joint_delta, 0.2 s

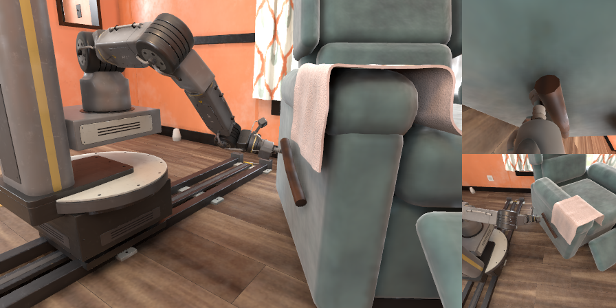R joints 103 84 44 110 -13 -68 67, 337 -499 315, 42 -87 -25, -27 -39 88, 40. Torso joints 16. Base. Camera -470 -842 571, 79 55 -29, 57 -82 1

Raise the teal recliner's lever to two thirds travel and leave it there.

R491508498498506493496500 B500500500
